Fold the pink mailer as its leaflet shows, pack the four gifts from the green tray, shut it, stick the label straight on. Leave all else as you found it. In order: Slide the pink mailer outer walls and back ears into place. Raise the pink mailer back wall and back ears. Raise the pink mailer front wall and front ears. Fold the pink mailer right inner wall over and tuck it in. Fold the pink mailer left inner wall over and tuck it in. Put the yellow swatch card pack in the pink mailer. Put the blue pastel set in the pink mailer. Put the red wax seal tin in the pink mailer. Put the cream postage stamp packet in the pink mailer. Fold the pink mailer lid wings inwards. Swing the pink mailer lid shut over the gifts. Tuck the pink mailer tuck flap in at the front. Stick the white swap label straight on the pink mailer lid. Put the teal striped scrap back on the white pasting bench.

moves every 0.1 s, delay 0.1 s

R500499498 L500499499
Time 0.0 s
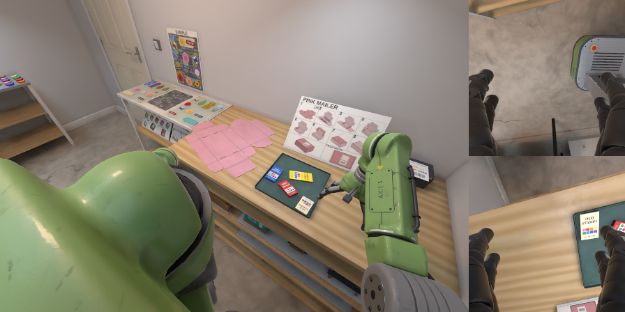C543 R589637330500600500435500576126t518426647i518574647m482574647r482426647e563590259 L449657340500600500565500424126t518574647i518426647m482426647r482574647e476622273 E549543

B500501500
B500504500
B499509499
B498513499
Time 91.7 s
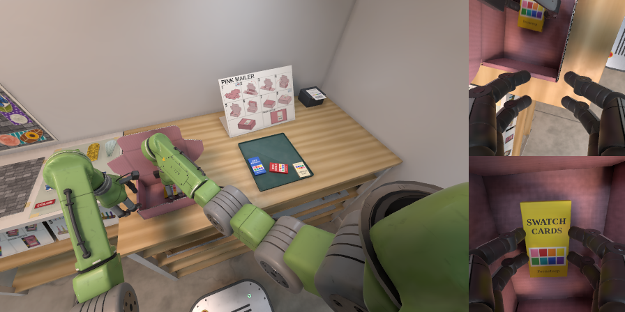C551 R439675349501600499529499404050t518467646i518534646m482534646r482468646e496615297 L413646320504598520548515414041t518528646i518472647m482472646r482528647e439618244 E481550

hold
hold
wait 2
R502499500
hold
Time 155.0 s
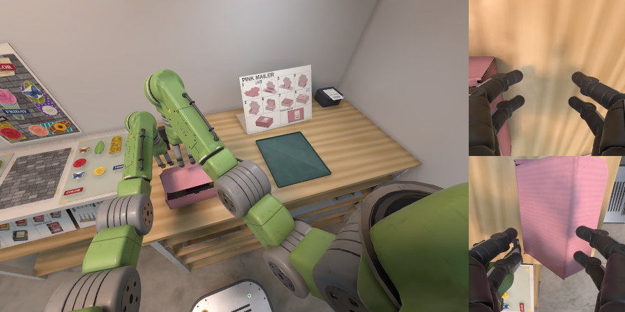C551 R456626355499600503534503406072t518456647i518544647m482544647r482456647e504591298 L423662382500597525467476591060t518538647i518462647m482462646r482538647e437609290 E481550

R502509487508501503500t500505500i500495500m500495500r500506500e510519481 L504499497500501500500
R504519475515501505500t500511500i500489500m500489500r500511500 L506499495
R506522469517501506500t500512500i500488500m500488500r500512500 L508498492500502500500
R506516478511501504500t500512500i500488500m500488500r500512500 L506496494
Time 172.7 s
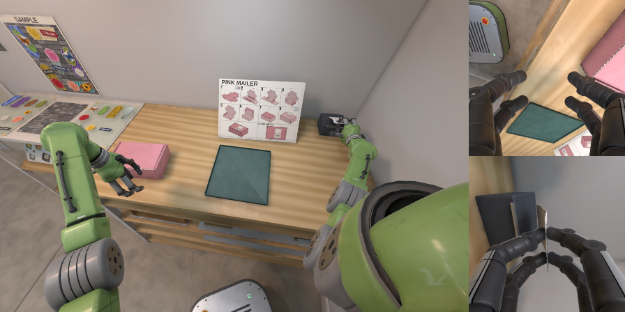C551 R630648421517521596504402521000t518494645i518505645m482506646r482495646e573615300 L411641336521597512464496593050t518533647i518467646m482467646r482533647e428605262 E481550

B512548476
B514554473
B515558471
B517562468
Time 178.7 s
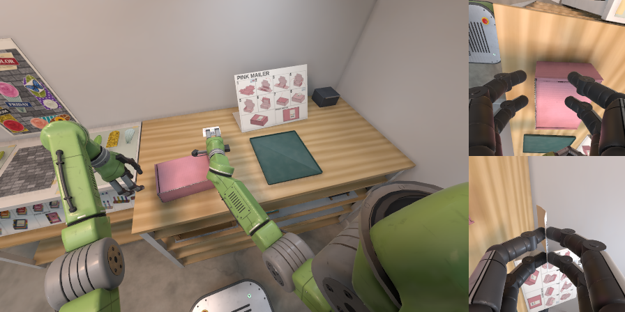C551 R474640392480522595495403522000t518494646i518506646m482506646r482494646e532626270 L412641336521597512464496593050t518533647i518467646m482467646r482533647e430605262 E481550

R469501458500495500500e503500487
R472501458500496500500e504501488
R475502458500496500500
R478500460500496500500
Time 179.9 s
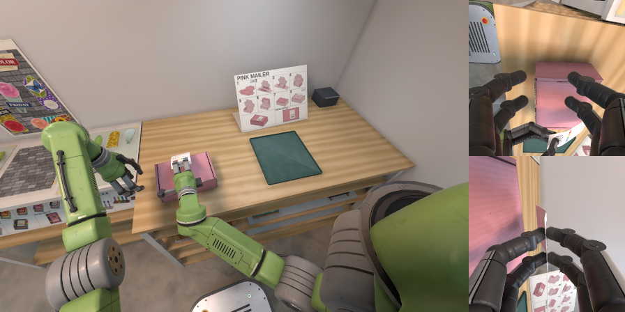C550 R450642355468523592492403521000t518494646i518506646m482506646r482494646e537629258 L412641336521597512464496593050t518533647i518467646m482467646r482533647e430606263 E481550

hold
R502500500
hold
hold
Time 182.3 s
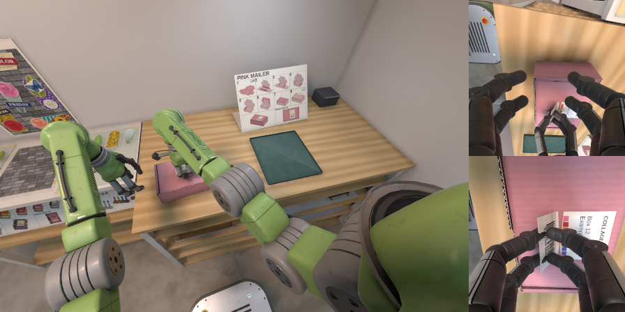C550 R450657357501600496466504594000t518491647i518507645m482507645r482492647e501595302 L412641336521597512464496593050t518533647i518467646m482467646r482533647e430606262 E481550

R502514494497501498500t500508496
R502514493496501498500t500500498i500498499m500498499r500504497
R501514493495500498500t500485500i500515502m500516502r500486500
R501513495495500498500t500480500i500529502m500529502r500473500
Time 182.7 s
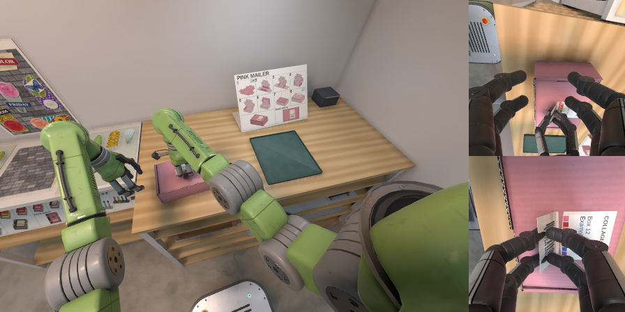C550 R450657357501600494467506594000t518490647i518507645m482507644r482491647e500594302 L412641336521597512464496593050t518533647i518467646m482467646r482533647e430605263 E481550

R501509497496500498500t500476500i500530502m500530502r500472501
Rt501479499i500528501m500527501r500474500e496517505
R502504497497501499500t501482499i500525501m500525501r500478499
R502505497497501499500t500486498i500524500m500523500r500481498
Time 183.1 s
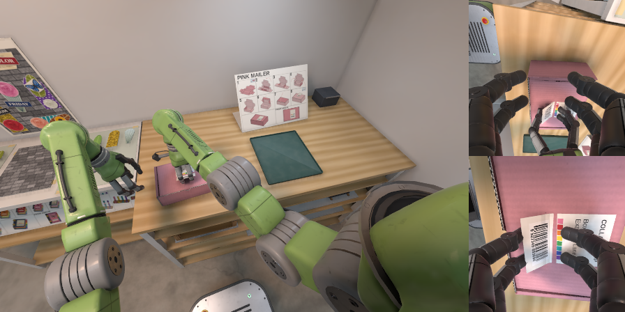C551 R450659356503599490466511594043t518467647i518527645m482527645r482470647e500593304 L413641336521597512464496593050t518533647i518467646m482467646r482533647e431605262 E481550

R502505497497500498500t500491499i500521500m500521501r500483498
R502506498496500498500t500504500i500518500m500518501r500491499
R501506500t500507501i500513501r500505501
R501507501498501499500t500507501m500511501r500509501
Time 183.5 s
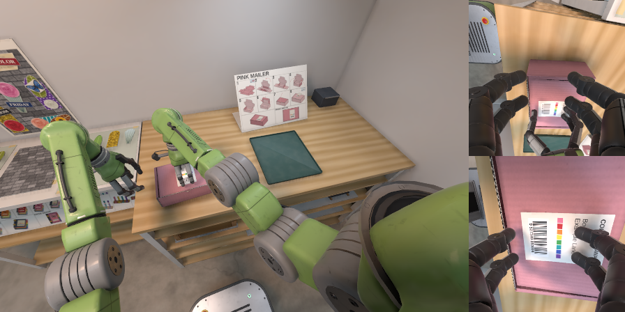C550 R450658356504599487466514593072t519455646i518543645m482541645r482453645e498591307 L412641336521597512464496593050t518533647i518467646m482467646r482533647e430605263 E481550

R502507500i500507502m500510502r500507501
Ri500505502m500509502
Ri500504502m500507502
Ri500502502m500506502r500501500
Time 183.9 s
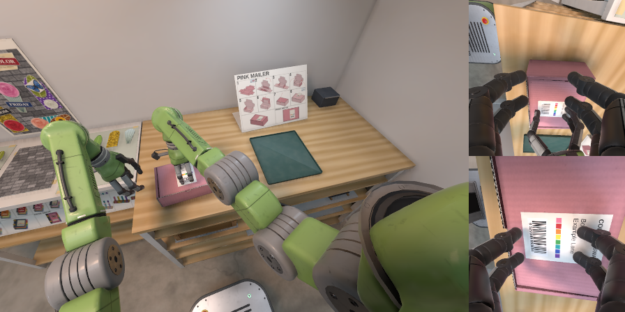C550 R450658356504599487466514593066t519462646i518545646m482543646r482461646e498591307 L412641336521597512464496593050t518533647i518467646m482467646r482533647e430605263 E481550

R502507499i500501502m500505502
Ri500500501e500523501
Ri500499501m500504501
Ri500498501m500504501
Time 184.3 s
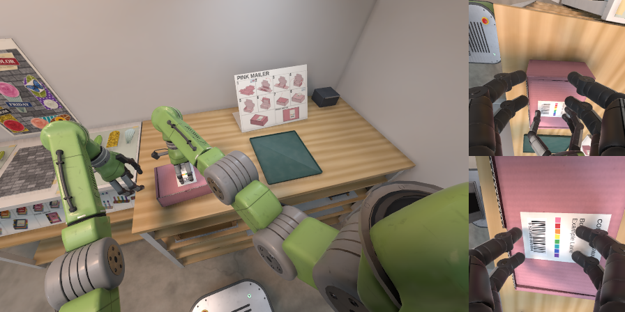C550 R450657356504599487467514593065t519462646i518543647m482541647r482462646e498590306 L412641336521597512464496593050t518533647i518467646m482467646r482533647e430605263 E481550

R503507498i500498501m500504501
Ri500497500m500503500
Ri500496500
Ri500495500m500502500
Ri500494500
Rm500501500
R504506496t500503500i500497500m500499500r500503500
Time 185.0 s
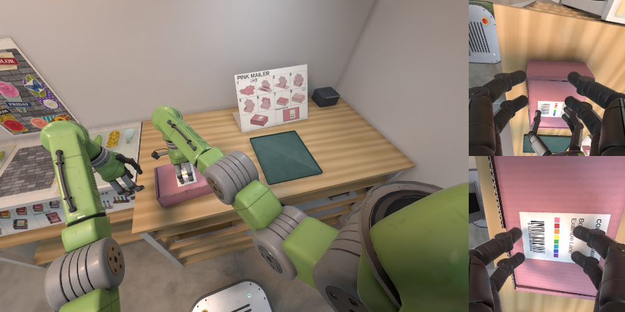C550 R450657356504599487466514593060t519462647i518539647m482541647r482462646e498590306 L413641336521597512464496593050t518533647i518467646m482467646r482533647e431605262 E481550

R507506493500501499500t500508500i500495499m500492500r500508500e504509495
R509507491501502500500t500512500i500500499m500488500r500512500e508517491
R506507502502502501500t500511500m500488500r500512500
R501506516504501502500t500505500i500502500m500488500r500505500
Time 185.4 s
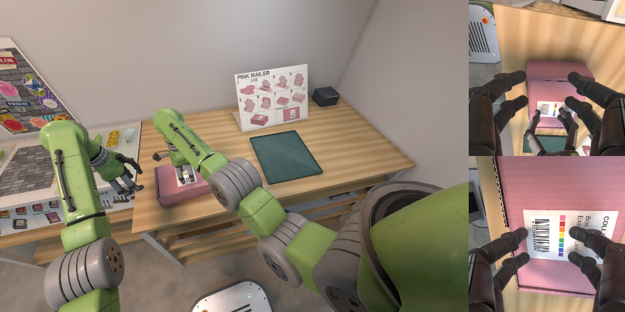C551 R452657354504599489467512594047t519472647i518535646m482534646r482470646e500593303 L413640336521597512464496593050t518533647i518467646m482467646r482533647e431605262 E481550

R497506523507501502500t500503500m500496501r500505500
R495505522508501502500m500496501
R496502515506500502500t500502499i500498501m500499500
R498499507504500501500t500506498i500492500m500495499r500507498
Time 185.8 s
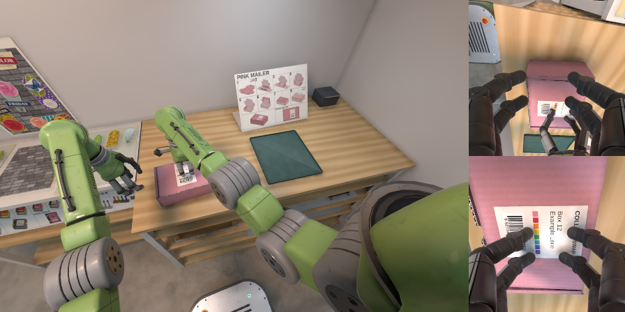C550 R450658363501600498467502594040t519477647i518533645m482523646r482477646e500595306 L412640336521597512464496593050t518533647i518467646m482467646r482533647e430605263 E481550

R500496493503501501500t500509498i500488499m500491498r500511497
R502494480i500490498m500491497r500510497
R506498470t500495502i500497502m500504502r500495502
R508502467501500500500i500500502
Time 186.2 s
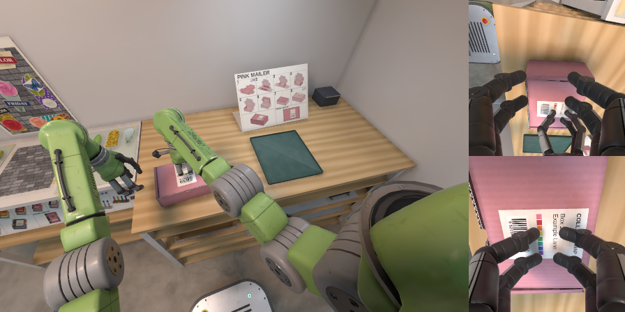C551 R450657359499600501468499595021t519485645i518522644m482515644r482486644e501597301 L413640336521597512464496593050t518533647i518467646m482467646r482533647e431605262 E481550

R506507478
R503509491
R501507498m500501500
R500505499
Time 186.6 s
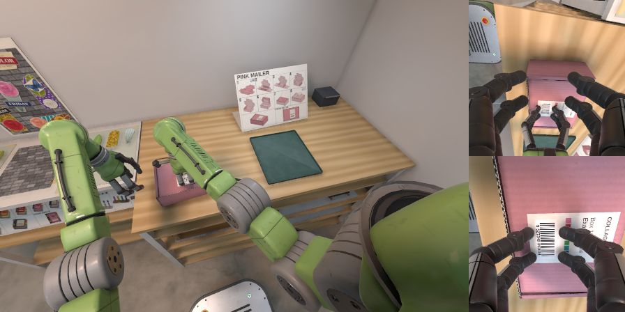C550 R451659352499600503467497594029t519477647i518523646m482522647r482478647e505601295 L412640336521597512464496593050t518533647i518467646m482467646r482533647e430605263 E481550

R497505499
R493505500
R489504508i500502501m500502501
R486504518
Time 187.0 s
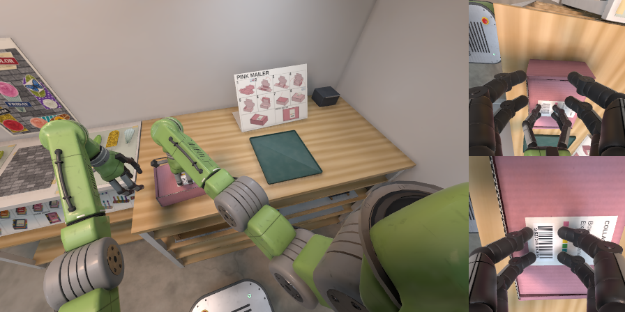C550 R449659353500600502467498594030t518475647i518521646m482521646r482477646e503601296 L412640336521597512464496593050t518533647i518467646m482467646r482533647e430605263 E481550

R487504525t500502499i500503501m500503501r500499500
R490503526t500503499m500504501
R496503517i500504501
R500503506t500504499
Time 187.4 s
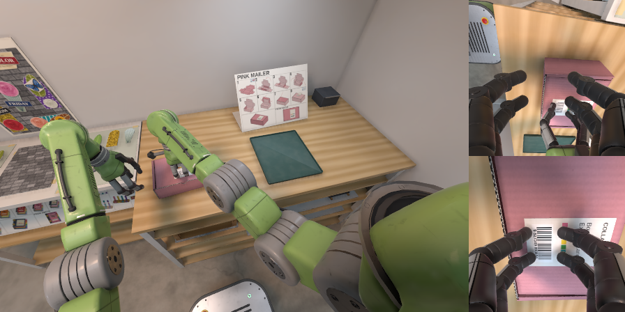C550 R444659362500600501467499595029t519476647i518521646m482521646r482477646e497595304 L412640336521597512464496593050t518533647i518467646m482467646r482533647e431605263 E481550

Rt500501500i500505502m500505502
Rm500506502r500501500
Ri500505502
R501500500500501500500t500499500
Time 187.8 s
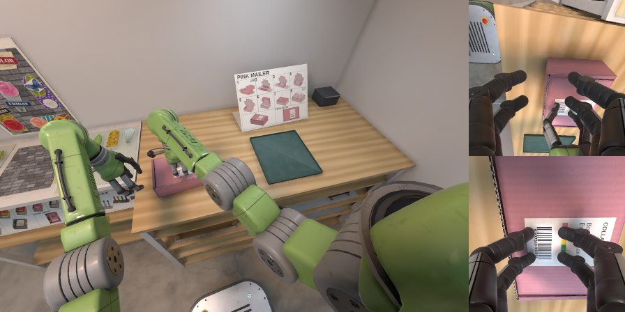C550 R444659363499600502467498594028t519478646i518522646m482522646r482476646e497595305 L412640336521597512464496593050t518533647i518467646m482467646r482533647e430605263 E481550

R500497500i500505501e498500502
R500497505501501500500i500505501m500504501e498504504 Le499499501
R501499510i500501500m500499500
R502503508501500501500i500497499m500497499
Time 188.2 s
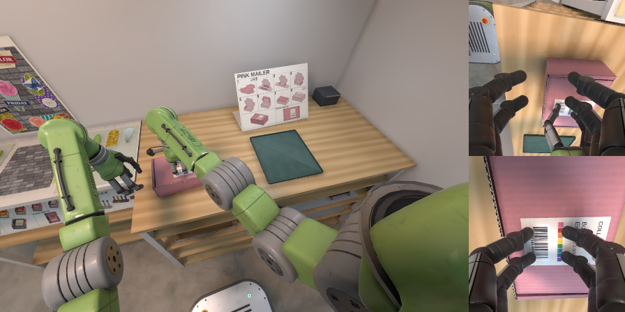C551 R444657364499600503468497595033t519477647i518526647m482526648r482477646e497595305 L413639336521597512464497593050t518533647i518467646m482467646r482533647e431604262 E481550

R502506503
R502507499
R502505498i500498500m500499500
R502501499r500500501
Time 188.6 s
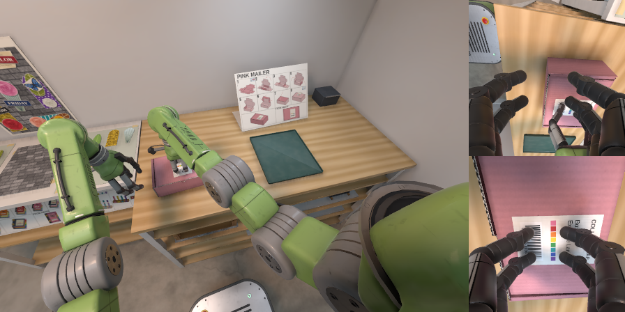C550 R443658366498600504468496595031t519477646i518524647m482524646r482477646e496595307 L413639336521597512464496593050t518533647i518467646m482467646r482533647e430604262 E481550

R501496502
R496495514
R492495525499500500500
R494499520i500501500
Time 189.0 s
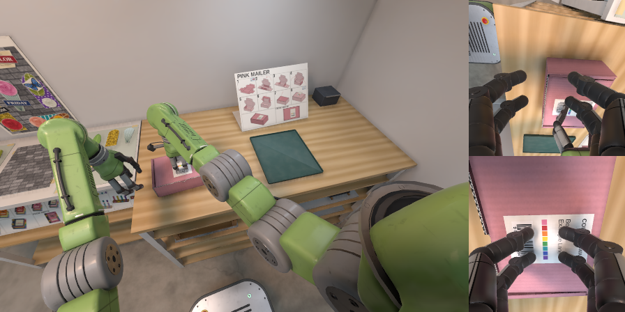C551 R442657370499600503468497595029t519477646i518522647m482523646r482477647e495592309 L413639336521597512464496593050t518533647i518467646m482467646r482533647e431604262 E481550

R498503509
R501506502
R502506500m500501500
R502506499
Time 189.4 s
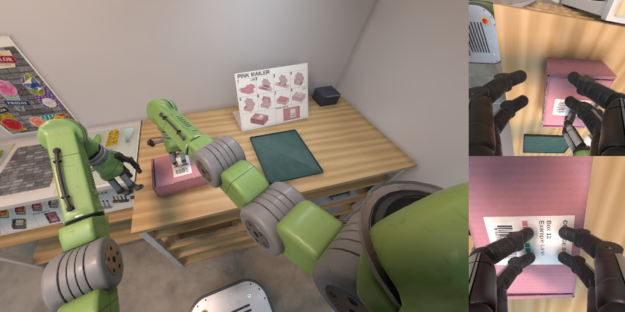C551 R441657375499600502468498595029t519477646i518522646m482522646r482476647e492587315 L413639336521597512464496593050t518533647i518467646m482467646r482533647e431604262 E481550

Rr500501500
Rr500501500
Rm500501501
Ri500501501
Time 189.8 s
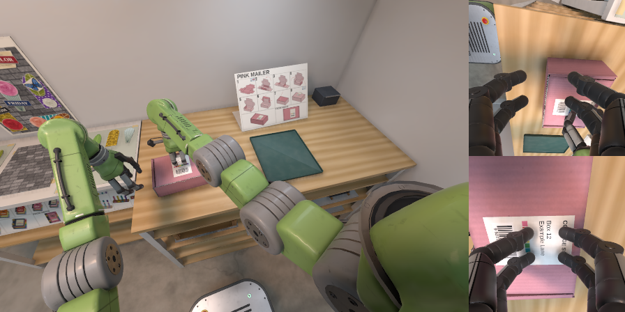C550 R440657375499600502468497595029t519477646i518522646m482522646r482476646e491587315 L412639336521597512464496593050t518533647i518467646m482467646r482533647e430604263 E481550

Rr500502500
R502504499t500497500i500505501m500506501r500499500
R502497498500500500500t500491500i500512501m500513501r500492501
R504487498t500486500i500521500m500521500r500484500
R511477497499500500500t500483500i500523499m500522499r500482500
R521472495498500500500t500483500i500518499m500517499r500482499
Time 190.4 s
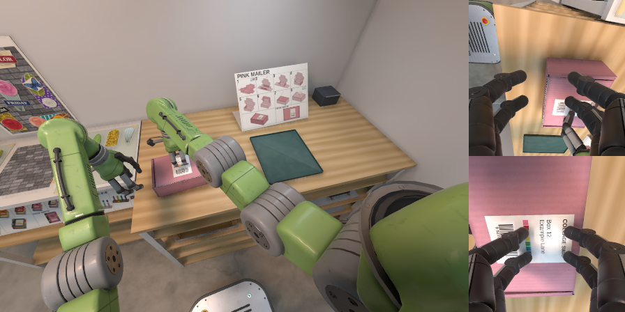C551 R441656375499600503468497595042t519471647i518529647m482530647r482472647e492586314 L413639336521597512464496593050t518533647i518467646m482467646r482533647e431604262 E481550

R533476491496500499500t500484500i500513500m500513500r500484500
R542481490495500498500t500490500
R548486490495500498500r500495500
R550489490495500498500
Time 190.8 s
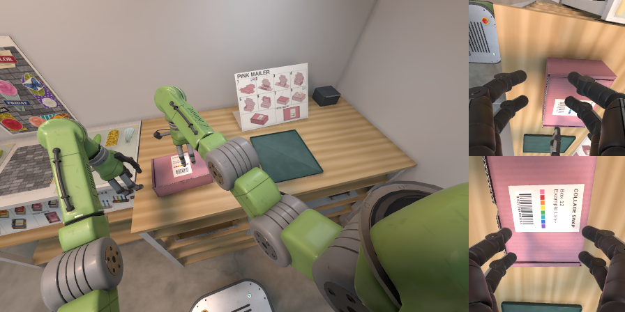C551 R453645372500600499468501595088t519448647i518552647m482552647r482449647e500585311 L413639336521597512464496593050t518533647i518467646m482467646r482533647e431604262 E481550

R551491490494500498500
R551492489494500497500
R550493489495500497500
R547495490495500498500
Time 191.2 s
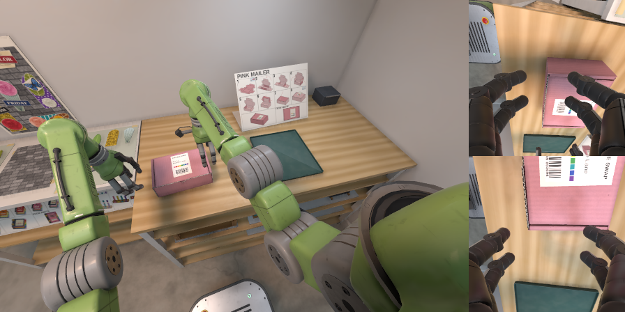C551 R472642368501600493468507595090t519447647i518553647m482553647r482447647e512586306 L412639336521597512464497593050t518533647i518467646m482467646r482533647e430604262 E481550

R544496491494500498500
R537497492494500497500
R522499495
R508500498498500499500
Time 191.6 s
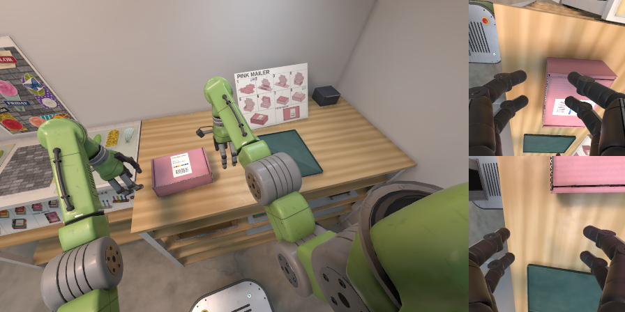C551 R492639364504599486468515594090t519447647i518553647m482553647r482447647e521588303 L412639336521597512464496593050t518533647i518467646m482467646r482533647e430604262 E481550

hold
R501499499
hold
B500503500
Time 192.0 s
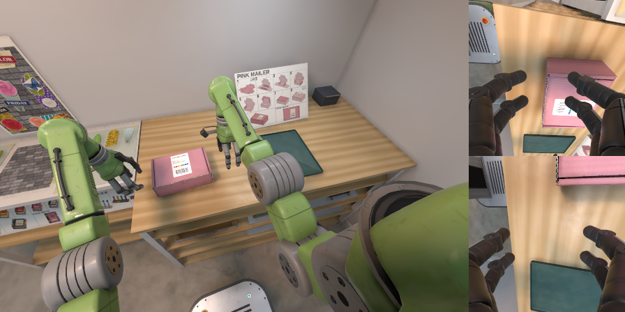C551 R494639364505599484469517593090t519447647i518553647m482553647r482447647e522587303 L412639336521597512464496593050t518533647i518467646m482467646r482533647e430604262 E481550

B500509499
B501517498
B501523498
B501530498
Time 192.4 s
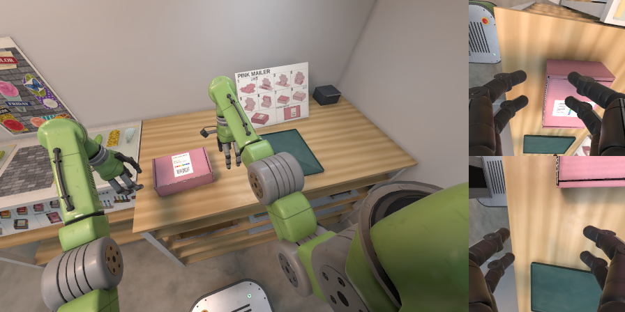C551 R494639363505599484469517593090t519447647i518553647m482553647r482447647e519587302 L412639336521597512464496593050t518533647i518467646m482467646r482533647e428604261 E481550

B501536498
B502541497
B502546496
B502551495
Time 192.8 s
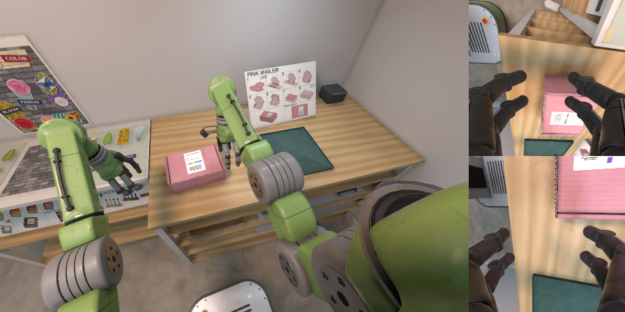C551 R494639364505599484469517593090t519447647i518553647m482553647r482447647e521587303 L412639336521597512464496593050t518533647i518467646m482467646r482533647e430604262 E481550

B502556495
B503559496
B503562495
B503565495
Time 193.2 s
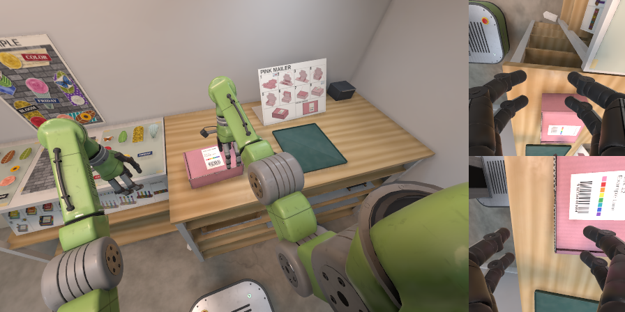C551 R494639364505599484469517593090t519447647i518553647m482553647r482447647e518587302 L412639336521597512464496593050t518533647i518467646m482467646r482533647e426604261 E481550

B503567495
B503567495
B503567494
B503566494
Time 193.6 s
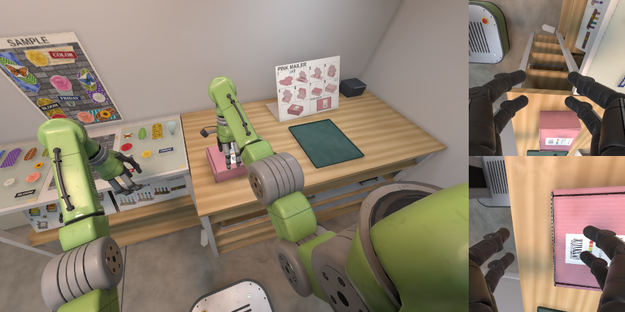C551 R494639364505599484469517593090t519447647i518553647m482553647r482447647e522587303 L412639336521597512464496593050t518533647i518467646m482467646r482533647e430604262 E481550

B503565495
B502564495
B502561495
B502558495
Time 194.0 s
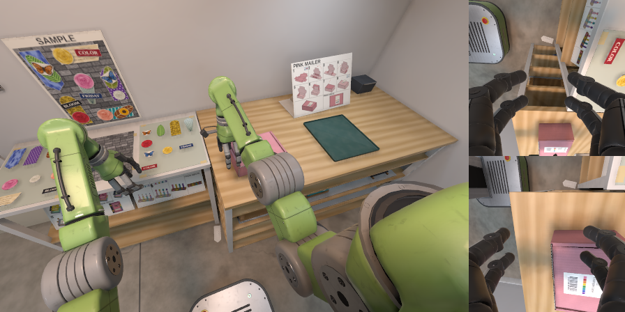C551 R494639364505599484469517593090t519447647i518553647m482553647r482447647e522587303 L412639336521597512464496593050t518533647i518467646m482467646r482533647e431604262 E481550

B503554496
B502549496
B502544497
B502539497
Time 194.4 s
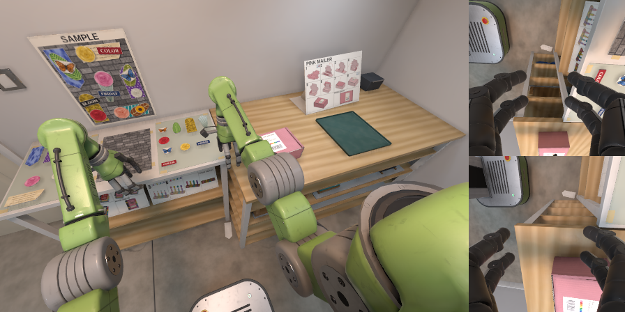C550 R495639364505599484469517593090t519447647i518553647m482553647r482447647e523587304 L413639336522597512464496593050t518533647i518467646m482467646r482533647e431604262 E481550

B502533497
B501527498
B500521498
B500514499
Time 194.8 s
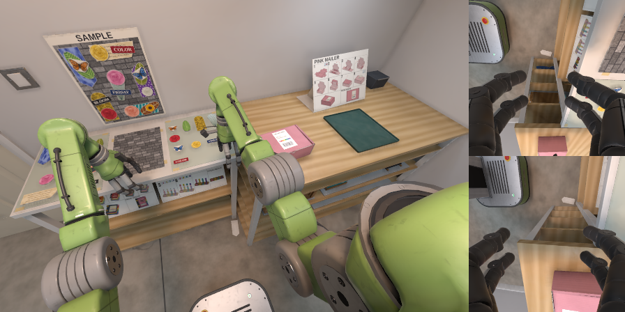C551 R495639364505599484469517593090t519447647i518553647m482553647r482447647e523587303 L413639336522597512464496593050t518533647i518467646m482467646r482533647e431604262 E481550

B500507499
hold
hold
hold
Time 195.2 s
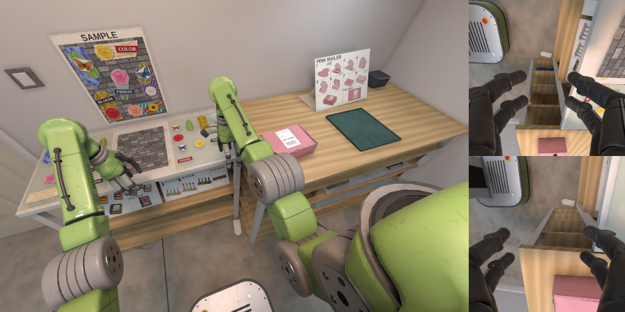C550 R495639364505599484469517593090t519447647i518553647m482553647r482447647e523587304 L413639336522597512464496593050t518533647i518467646m482467646r482533647e432604263 E481550

hold
R499499498
hold
hold
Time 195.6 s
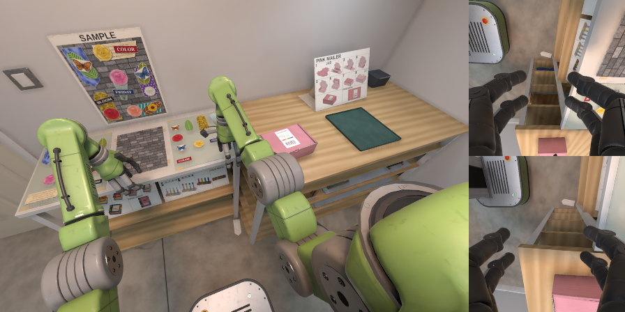C551 R494639364505599484469517593090t519447647i518553647m482553647r482447647e521587303 L412639336521597512464496593050t518533647i518467646m482467646r482533647e430604262 E481550

hold
hold
Rt500498500i500501500m500502500r500498500
Rt500493501i500507501m500507501r500493501
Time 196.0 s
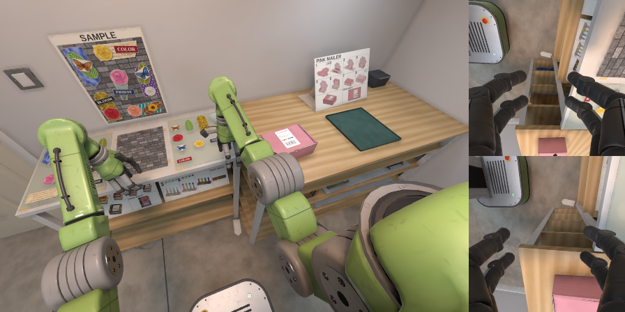C551 R494639364505599484469517593090t519447647i518553647m482553647r482447647e522587303 L412639336521597512464496593050t518533647i518467646m482467646r482533647e430604262 E481550

Rt500489501i500514501m500514501r500485501
Rt500485501i500518500m500517500r500483500
Rt500486499i500513499m500513499r500487499
Ri500507499
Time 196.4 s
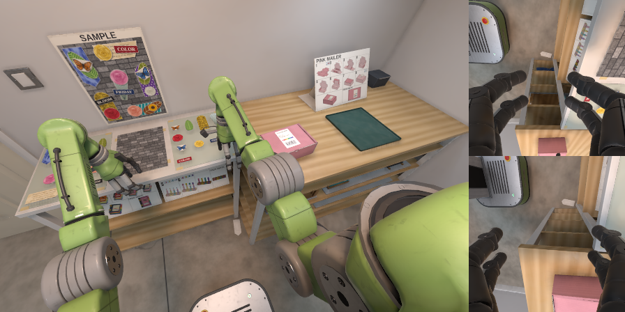C551 R494639364505599484469517593116t519435648i518567648m482567648r482433648e522587303 L412639336521597512464496593050t518533647i518467646m482467646r482533647e430604262 E481550

hold
hold
R500500499500498500500t500501500i500499500m500499500r500501500
R500502497501490498500t500509500i500494500m500494500r500507500
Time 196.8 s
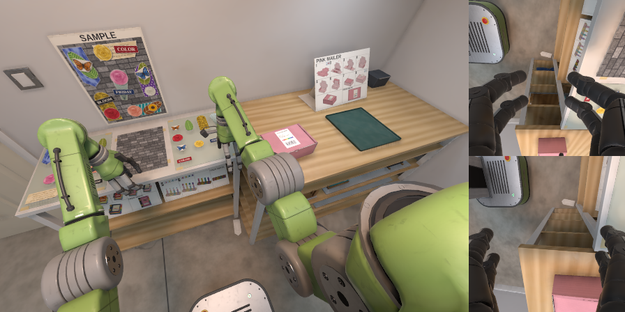C551 R494639364505599484469517593126t519426647i518574647m482574646r482426646e522587303 L412639336521597512464496593050t518533647i518467646m482467646r482533647e430604262 E481550

R500505496502480497500t500512500i500488500m500488500r500512500
R500509494503474496500t500511500i500489500m500488500r500511500
R500512492503471495500t500508500i500489500m500489500r500511500
R500514491503470494500t500506500i500489500m500489500r500511500
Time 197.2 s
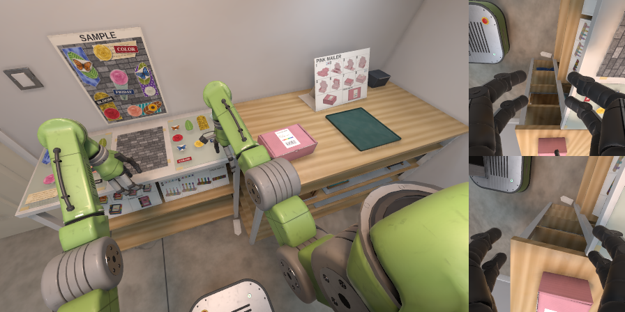C551 R495642363513599489447516583109t519438647i518563647m482562647r482438647e520592301 L412639336521597512464496593050t518533647i518467646m482467646r482533647e430604262 E481550

R500515491503469494500t500504500i500489500m500489500r500511500e497525484
R500516491503468494500t500505500i500489500m500489500r500511500
R500516491503468495500t500507500i500489497m500489496r500511496e502521480
R501515492503469495500t500508500i500489493m500488492r500512492
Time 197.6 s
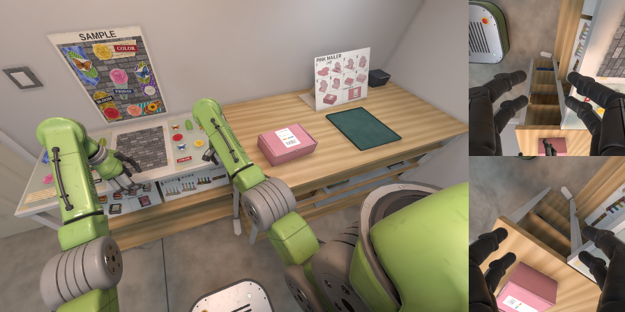C551 R494647360522597500419519556091t519444647i518551647m482551647r482449647e519602294 L412638336521597512464496593050t518533647i518467646m482467646r482533647e430603262 E481550

R501514493503470495500t500508500i500488487m500487486r500512486
R501511493503473495500t500509496i500488487m500489488r500512488
R501507495503476496500t500509492i500489491m500490492r500510492
R501504497501485497500t500509489i500490496m500491497r500509497
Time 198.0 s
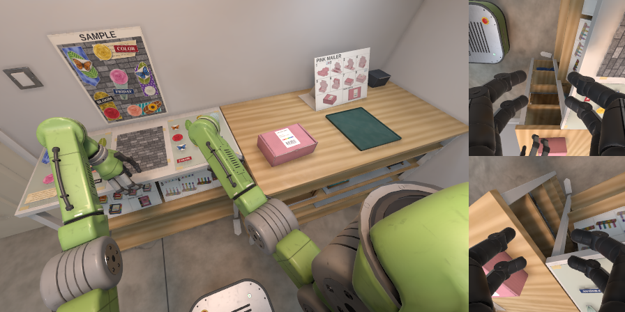C551 R495654357526595517404525511061t519456646i518533635m482532634r482468634e521612285 L412638336521597512464496593050t518533647i518467646m482467646r482533647e430603262 E481550

Rt500511488m500494499
R500500499500500500500t500510492m500496500
Rt500508496r500502500
Rt500506499m500499500
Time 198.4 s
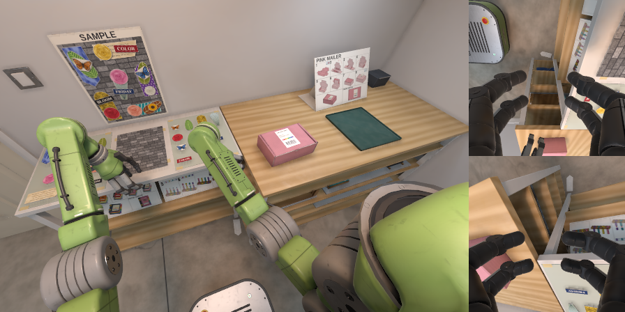C551 R495655357526594522404527499038t519470632i518524631m482524631r482476631e522615283 L412638336521597512464496593050t518533647i518467646m482467646r482533647e430603262 E481550

R501500499t500499502i500499500m500499500
R501502499t500503500 L501502499
R501506499t500503499e499508501 L501506499e500507501
R501510499e499513501 L501511499e500511501
